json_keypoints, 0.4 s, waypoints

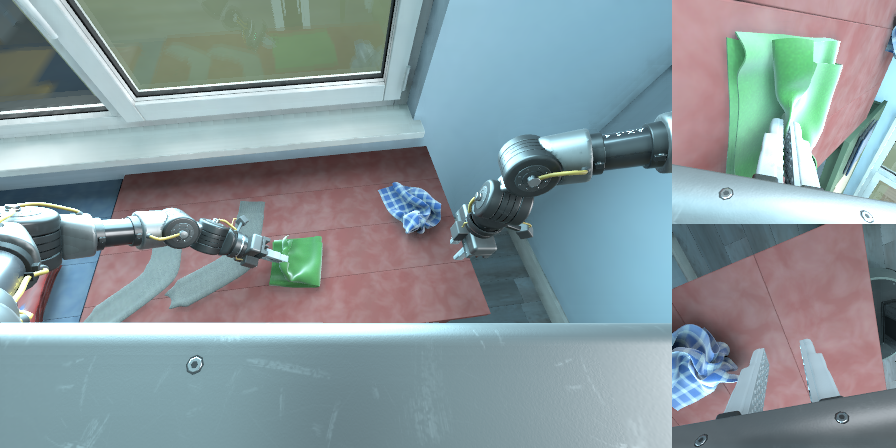R 389 -302 922, 0 0 -100, -100 0 0, 32. L 403 154 809, -3 -75 -66, -3 -66 75, 4. Base. Head 0 61. Camera 115 0 1549, 48 0 -88, 0 -100 0
{"right": {"points": [388.8, -301.9, 1042.3, 414.9, -301.6, 922.4, 363.3, -301.8, 922.2]}, "left": {"points": [406.9, 243.8, 888.4, 403.0, 145.6, 818.4, 403.8, 161.6, 800.1]}, "base": [0.0, 0.0, 0.000], "head": [0.001, 1.071]}

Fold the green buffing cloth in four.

{"right": {"points": [389.0, -301.9, 1042.2, 415.2, -301.6, 922.3, 363.5, -301.8, 922.2]}, "left": {"points": [406.7, 244.6, 887.5, 402.9, 145.8, 818.3, 403.7, 163.3, 798.3]}, "head": [-0.001, 1.071]}
